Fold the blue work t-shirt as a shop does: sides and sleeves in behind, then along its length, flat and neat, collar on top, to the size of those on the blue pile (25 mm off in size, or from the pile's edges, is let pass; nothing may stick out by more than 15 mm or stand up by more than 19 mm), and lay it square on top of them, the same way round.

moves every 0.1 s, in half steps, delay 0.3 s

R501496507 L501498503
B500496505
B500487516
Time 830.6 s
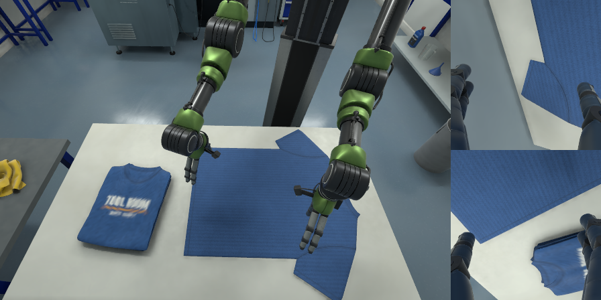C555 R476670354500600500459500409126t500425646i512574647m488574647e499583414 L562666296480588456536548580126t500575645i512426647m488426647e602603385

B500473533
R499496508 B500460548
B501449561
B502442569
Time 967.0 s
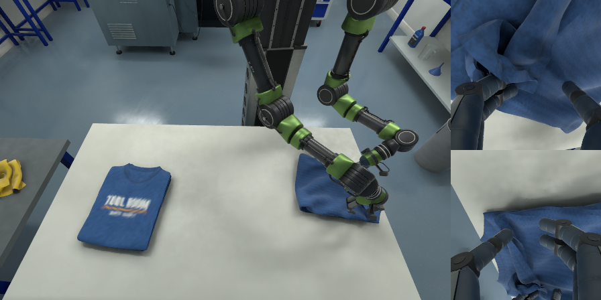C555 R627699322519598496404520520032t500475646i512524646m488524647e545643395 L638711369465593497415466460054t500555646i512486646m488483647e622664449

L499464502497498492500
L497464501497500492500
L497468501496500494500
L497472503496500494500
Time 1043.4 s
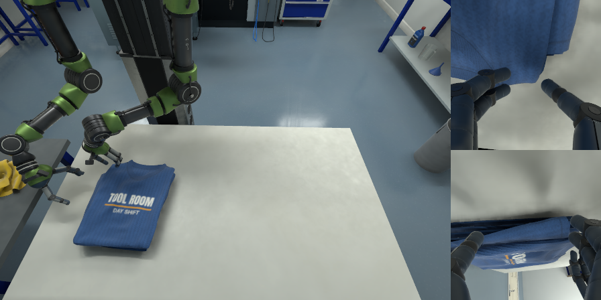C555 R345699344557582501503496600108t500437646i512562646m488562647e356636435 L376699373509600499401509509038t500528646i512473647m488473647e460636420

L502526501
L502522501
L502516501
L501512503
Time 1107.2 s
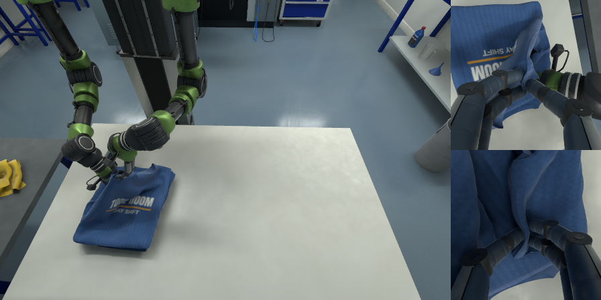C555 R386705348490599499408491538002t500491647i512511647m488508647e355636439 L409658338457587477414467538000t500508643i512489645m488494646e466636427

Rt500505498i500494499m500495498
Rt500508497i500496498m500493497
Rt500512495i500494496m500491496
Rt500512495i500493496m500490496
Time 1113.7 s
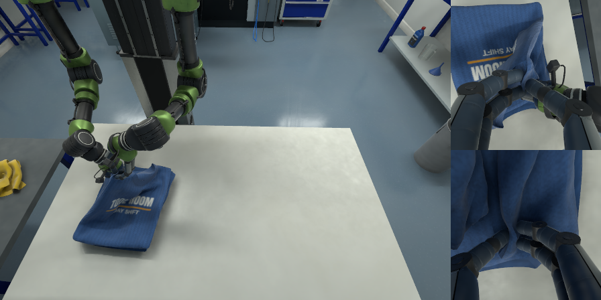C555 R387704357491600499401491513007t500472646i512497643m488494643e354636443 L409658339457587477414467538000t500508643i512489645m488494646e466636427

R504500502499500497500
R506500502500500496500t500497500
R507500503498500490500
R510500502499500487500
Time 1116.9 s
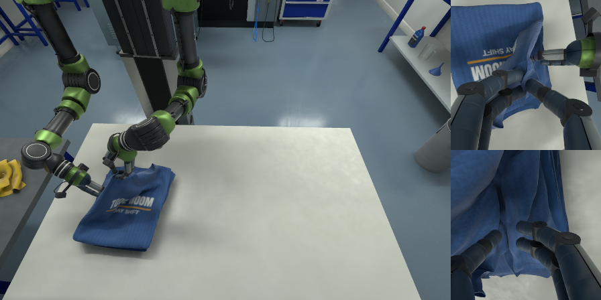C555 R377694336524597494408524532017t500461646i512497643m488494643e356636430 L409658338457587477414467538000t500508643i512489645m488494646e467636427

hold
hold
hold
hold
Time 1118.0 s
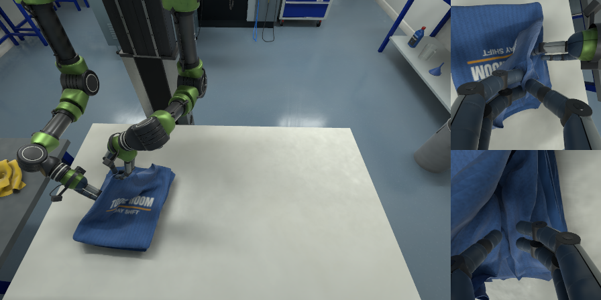C555 R376694333524597494409524533017t500461646i512497643m488494643e355636428 L409658339457587477414467538000t500508643i512489645m488494646e467636427

R498498504503508497500t500500499i500538504m500537504
R495496507506516496500t500489500i500542502m500540503
R492494509509524493500t500479500i500533501m500538501
R487492514513532490500t500474500i500532499m500537499
R486492518516540487500i500523499
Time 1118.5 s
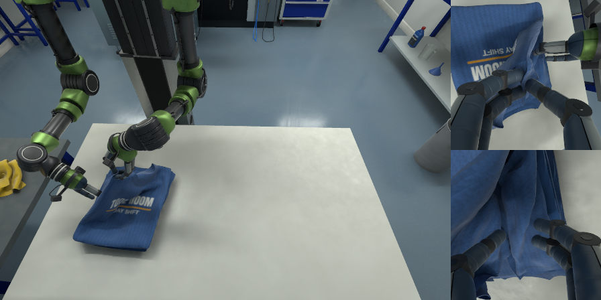C555 R376693333524597495410525536041t500465645i512524647m488520647e355636428 L409658338457587477414467538000t500508643i512489645m488494646e467636427

R486492518517544486500
R484494517517546486500
R484494517517548486500
R484496517517548486500t500499500m500501500
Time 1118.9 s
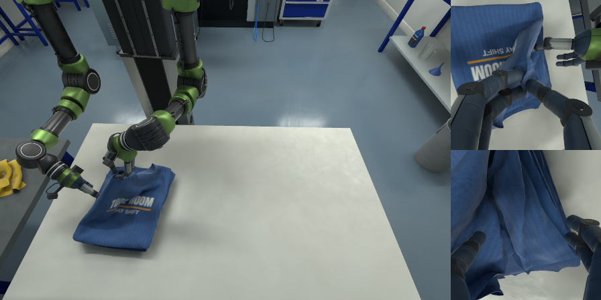C555 R374693335528596497419526552104t500438646i512560647m488559647e356636431 L409658339457587477414467538000t500508643i512489645m488494646e467636427

R487496516519548486500
R487498516522546485500
R487498514522546485500
R487500516523544486500
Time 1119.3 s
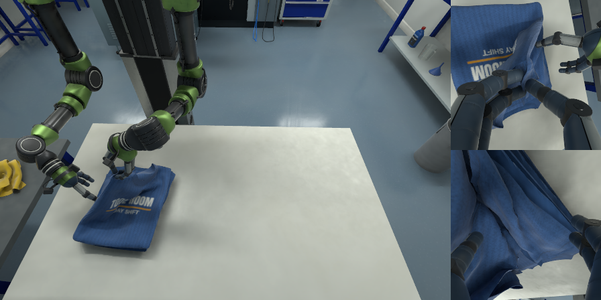C555 R372692338535594498437526573109t500436645i512563647m488563646e356636436 L409658339457587477414467538000t500508643i512489645m488494646e467636427

R487502514525544487500
R486502513525544487500
R487502514525544487500
R487504514525544487500
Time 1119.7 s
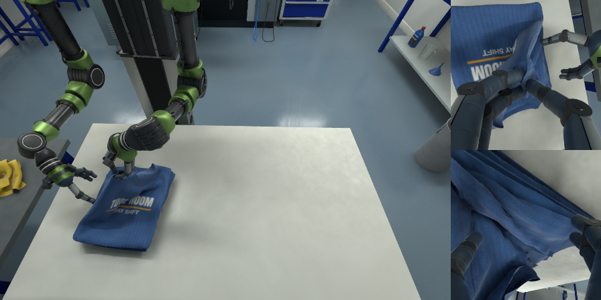C555 R370692340542591500459520589110t500436645i512563647m488563646e357636439 L409658339457587477414467538000t500508643i512489645m488494646e466636427

R490504513524540489500
R491504511522534490500
R494504508517526492500
R495502507511518494500
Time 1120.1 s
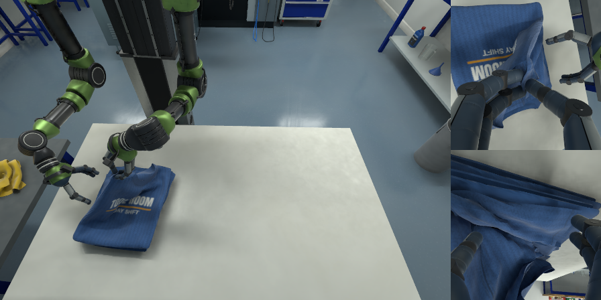C555 R368692342549587501482509598110t500436645i512563647m488563646e358636441 L409658338457587477414467538000t500508643i512489645m488494646e466636427

hold
hold
hold
hold
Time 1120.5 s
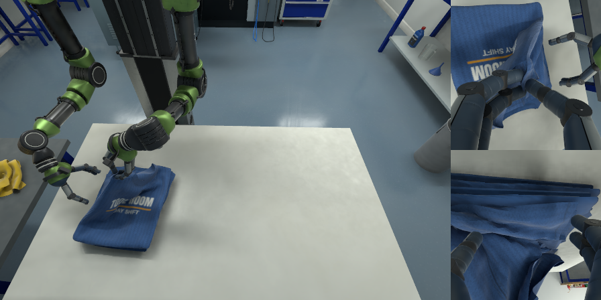C555 R367693343553585502496500600110t500436645i512563647m488563646e358636442 L409658339457587477414467538000t500508643i512489645m488494646e466636427

R504500502
R506502502503498499500
R514504504508498497500
R518508503514496497500
R522512505519496495500
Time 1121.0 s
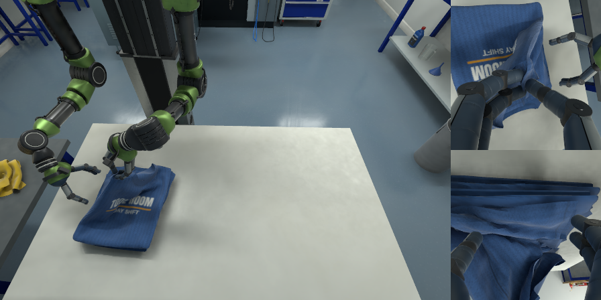C555 R367693343553585502497499600110t500436645i512563647m488563646e358636443 L409658339457587477414467538000t500508643i512489645m488494646e466636427

R522516505522494494500
R518520503520494493500
R510522502515494496500
R506526502510496498500
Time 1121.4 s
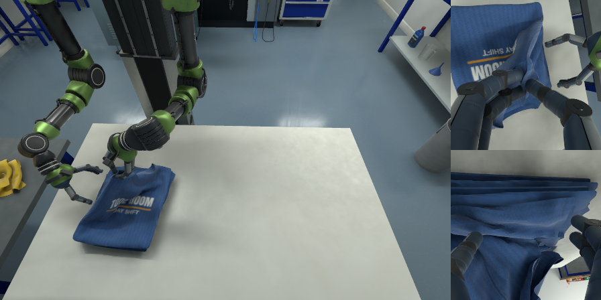C555 R370694343555583509495492600110t500436645i512563647m488563646e357636440 L409658339457587477414467538000t500508643i512489645m488494646e466636427

R501528503
R501530503
R499528502502500501500
R500524500
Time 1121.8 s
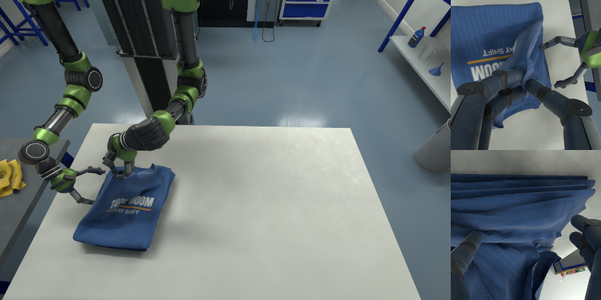C555 R371698344556581518492484598110t500436645i512563647m488563646e356636435 L409658338457587477414467538000t500508643i512489645m488494646e466636427

R500518500
R499510502
R497506503
R493504506
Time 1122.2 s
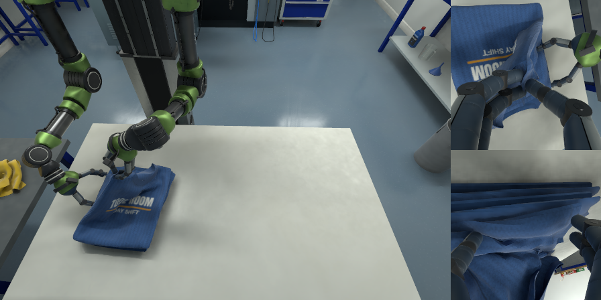C555 R371702344556580519492483598110t500436645i512563647m488563646e356636434 L409658339457587477414467538000t500508643i512489645m488494646e467636427

R489504504
R487504505
R482502505
R480502507
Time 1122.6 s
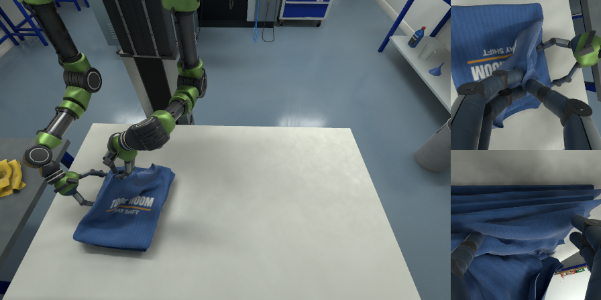C555 R371703344556581518492484598109t500436646i512563647m488563646e356636433 L409658339457587477414467538000t500508643i512489645m488494646e466636427

R480502507
R482502507
R484502506
R487502505
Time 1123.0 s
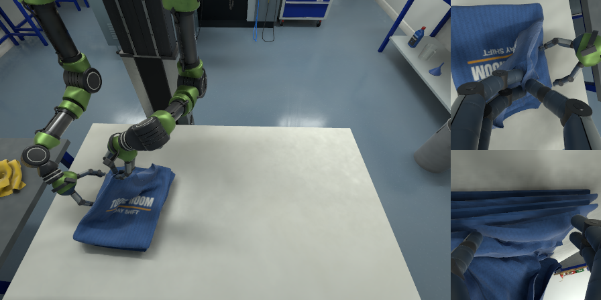C555 R369703344556581518492484598110t500436645i512563647m488563646e356636433 L409658338457587477414467538000t500508643i512489645m488494646e467636426

R489502504
hold
hold
hold
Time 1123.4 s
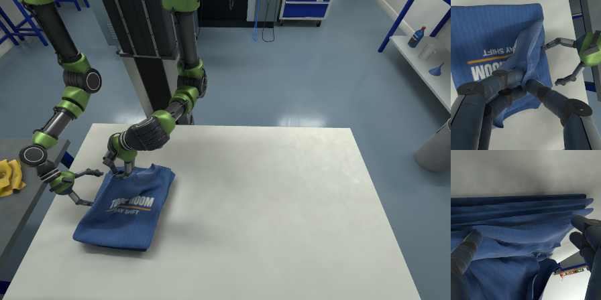C555 R366703344556581518492484598110t500435645i512563647m488563646e355636433 L409658339457587477414467538000t500508643i512489645m488494646e466636427

hold
R498496504502500501500
R497488503502498501500
R497476503502496501500
R495466502502494501500t500501500
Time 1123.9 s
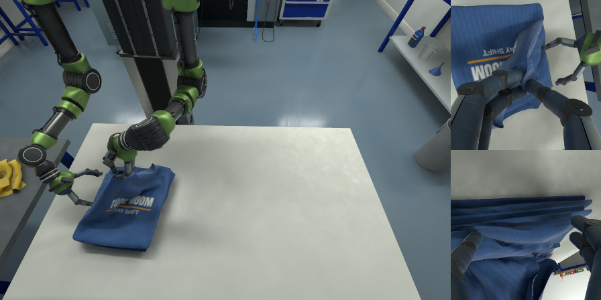C555 R366703345556581518492484598110t500435645i512563647m488563646e355636433 L409658339457587477414467538000t500508643i512489645m488494646e466636427

R495464502
R495470502499496502500
R497480501
hold
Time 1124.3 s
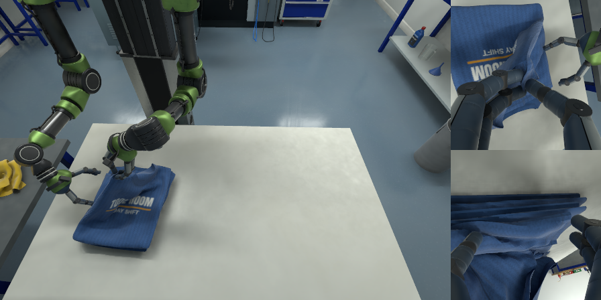C555 R365700345556581520490483598110t500436645i512563647m488563646e355636433 L409658338457587477414467538000t500508643i512489645m488494646e466636427

Rt500499500
hold
R501498503
hold
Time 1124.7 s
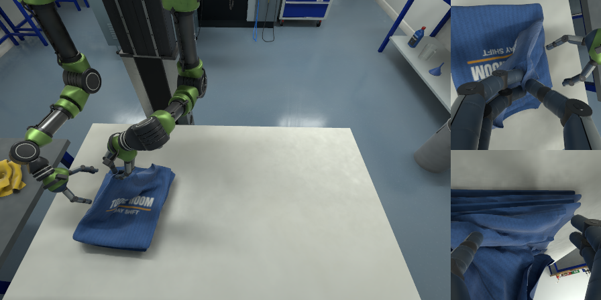C555 R365697345555581520489483598109t500437645i512563647m488563646e355636433 L409658339457587477414467538000t500508643i512489645m488494646e466636427

Rt500505500i500496500m500495500
R500498500500496500500t500512500i500488500m500487500
R501498498495494502500t500512500i500488500
R501496494489488504500t500512500i500488500m500488500
R501494492484482506500t500512500i500488500m500487500
R503492488479476508500t500512500i500488500m500488500
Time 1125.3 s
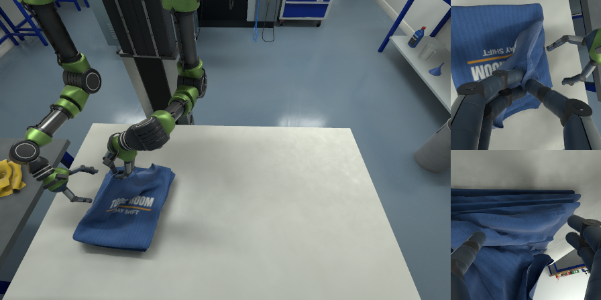C555 R365697345555581521488483598096t500443646i512556647m488555646e355636433 L409658339457587477414467538000t500508643i512489645m488494646e467636427

R504490486475472509500t500512500i500488500m500488500
R505490485472468510500t500512500i500488500m500488500
R505490485469466511500t500512500i500488500m500488500
R505492485469466511500t500512500i500488500m500488500
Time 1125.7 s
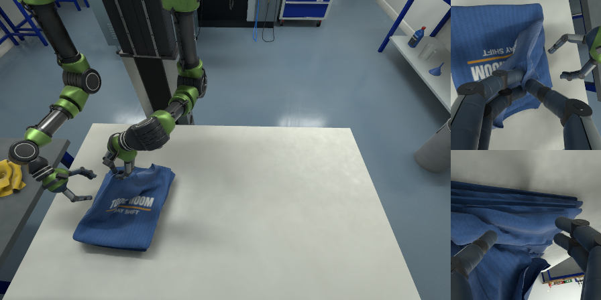C555 R365696343550585519479491597068t500457646i512542647m488541646e355636432 L409658339457587477414467538000t500508643i512489645m488494646e467636427

R505492485469466511500t500512500i500488500m500488500
R506494485469466511500t500512500i500488500m500488500
R508494486471466511500t500512500i500488500m500488500
R510496487471466511500t500502500i500498500m500499500
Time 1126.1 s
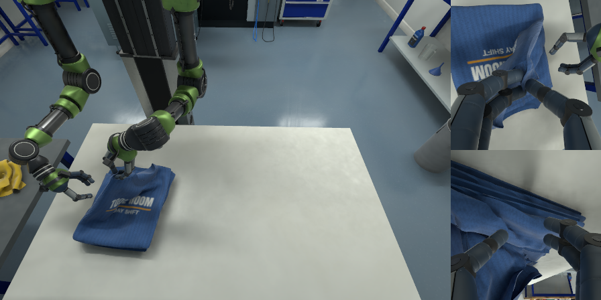C555 R365695340542590513462504592040t500471646i512528647m488528647e355636432 L409658339457587477414467538000t500508643i512489645m488494646e467636427

R510496487472466510500t500507497i500494498m500495498
R510498487476464511500t500502500i500498500m500498500
R508498486482462512500t500507498i500494499m500494499
R510498487487460514500t500510497i500492498m500491498
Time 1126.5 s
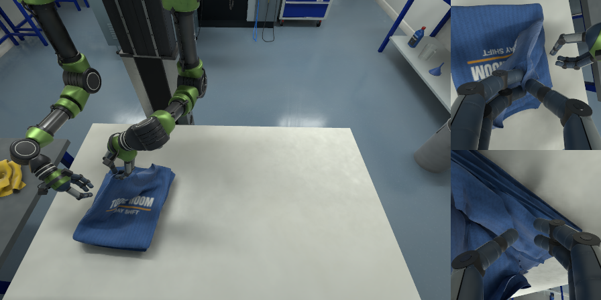C555 R366694338535594506445515582020t500481646i512518647m488518647e356636433 L409658339457587477414467538000t500508643i512489645m488494646e467636427

R511498485489458515500t500501501i500498501m500498501
R513498486489458515500t500501500i500499500m500499500
R512498488489458515500t500505499i500495499m500496499
R514498488489458515500t500497501i500501500m500501500
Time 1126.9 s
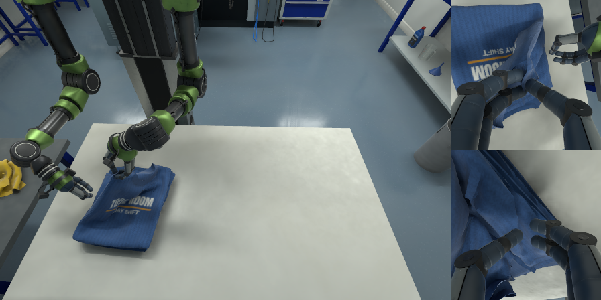C555 R367694335528596503429519567005t500490643i512512645m488511645e355636431 L409658339457587477414467538000t500508643i512489645m488494646e467636427

R514498488489458515500m500502501
R516500489489456515500
R516500489489458515500i500502501
R516502489489460515500
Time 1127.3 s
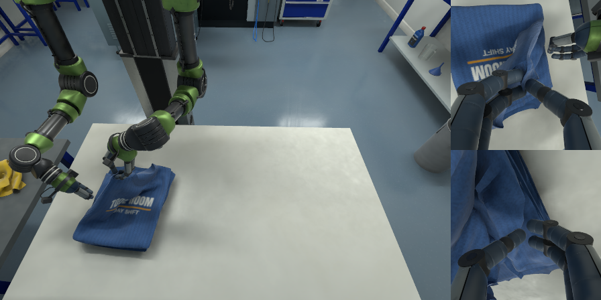C555 R369694333519598502414515548003t500490644i512510645m488510645e355636426 L409658338457587477414467538000t500508643i512489645m488494646e467636427

R515502491492466514500
R509500493493474510500
R508500497495482507500
hold
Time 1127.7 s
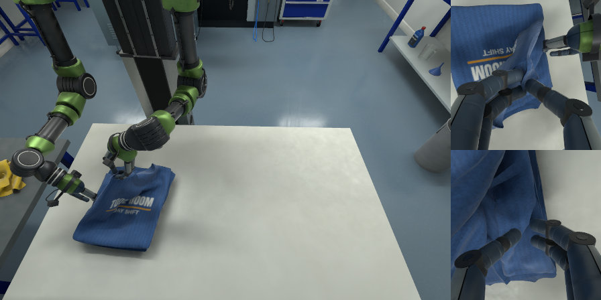C555 R371695331511599500404510527010t500486645i512513647m488513646e355635422 L409658338457587477414467538000t500508643i512489645m488494646e467636427

hold
R501498503500498500500
hold
hold
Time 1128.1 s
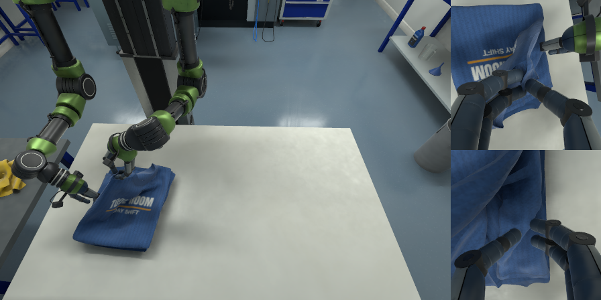C555 R372695330507600498402507517010t500486645i512513647m488513646e355635420 L409658338457587477414467538000t500508643i512489645m488494646e467636427

hold
R500502500
R500506500
R499512497499500502500
R500518496
R501524494499498502500
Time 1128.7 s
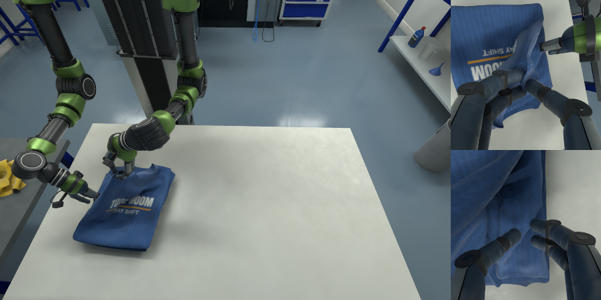C555 R372695330507600499402507517010t500486645i512513647m488513646e355635420 L409658339457587477414467538000t500508643i512489645m488494646e467636427

R501528494499498502500
R501530494
R501532494499498502500
R501530494
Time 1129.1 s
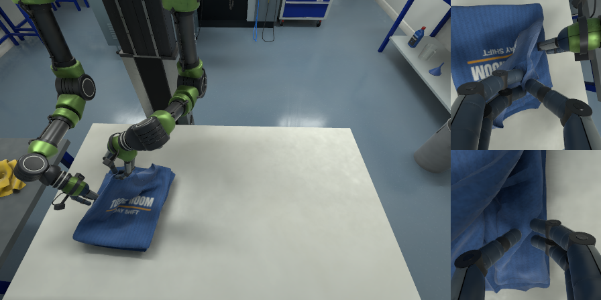C555 R372698329506600499402506516010t500486645i512513647m488513646e355635419 L409658339457587477414467538000t500508643i512489646m488494646e467636427

R502528494499498502500
R502522496
R500516496499500502500
R498510499
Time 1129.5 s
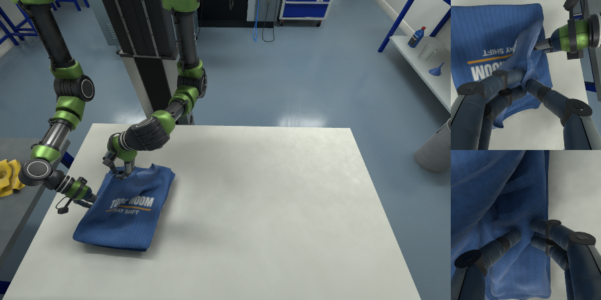C555 R372703328505600499401506515010t500486645i512513647m488513646e355634417 L409658338457587477414467538000t500508643i512489646m488494646e467636427

R496506500
R493506501t500500501
R491506501
Ri500501501
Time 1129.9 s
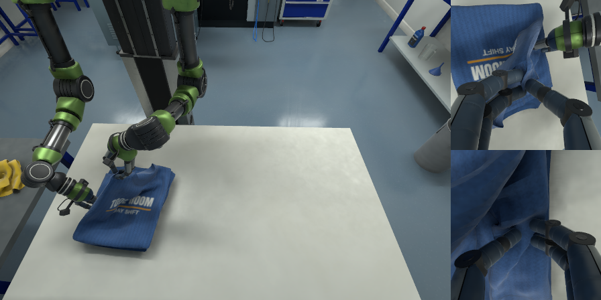C555 R372705327505600498401505515010t500486645i512513646m488513646e355634416 L409658339457587477414467538000t500508643i512489646m488494646e467636427

hold
Ri500503502m500502501
hold
Rt500502500
